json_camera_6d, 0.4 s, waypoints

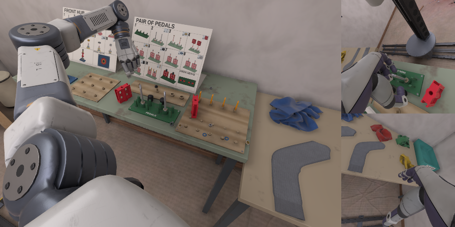R 574 303 95, 0 70 72, 74 -49 47, 96, tips 15 -12 123, 21 106 124, 4 106 125, -13 107 122, -28 104 102. L -174 -159 687, 2 69 72, -35 -67 65, 21, tips 17 -21 107, 17 -72 108, 7 -43 74, -10 -40 66, -21 -39 60. Base. Head 47 46. Camera 534, 0 -70 -72
{"right": {"position": [0.574, 0.303, 0.095], "rotation": [-0.677, -0.528, 0.513, 0.736, -0.486, 0.471], "gripper": 0.096, "thumb": [0.015, -0.012, 0.123], "index": [0.021, 0.106, 0.124], "middle": [0.004, 0.106, 0.125], "ring": [-0.013, 0.107, 0.122], "little": [-0.028, 0.104, 0.102]}, "left": {"position": [-0.174, -0.159, 0.687], "rotation": [-0.936, 0.269, -0.228, -0.352, -0.673, 0.651], "gripper": 0.021, "thumb": [0.017, -0.021, 0.107], "index": [0.017, -0.072, 0.108], "middle": [0.007, -0.043, 0.074], "ring": [-0.010, -0.040, 0.066], "little": [-0.021, -0.039, 0.060]}, "base": [0.000, 0.000, 0.000], "head": [0.828, 0.800]}

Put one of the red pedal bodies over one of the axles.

{"right": {"position": [0.574, 0.303, 0.095], "rotation": [-0.677, -0.528, 0.513, 0.736, -0.485, 0.472], "gripper": 0.096, "thumb": [0.015, -0.012, 0.123], "index": [0.021, 0.106, 0.124], "middle": [0.004, 0.106, 0.125], "ring": [-0.013, 0.107, 0.122], "little": [-0.028, 0.104, 0.102]}, "left": {"position": [-0.202, -0.156, 0.715], "rotation": [-0.790, 0.445, -0.422, -0.613, -0.566, 0.551], "gripper": 0.021, "thumb": [0.016, -0.022, 0.107], "index": [0.016, -0.073, 0.107], "middle": [0.007, -0.043, 0.074], "ring": [-0.010, -0.040, 0.066], "little": [-0.021, -0.039, 0.060]}, "base": [0.000, 0.000, 0.000], "head": [0.827, 0.800]}
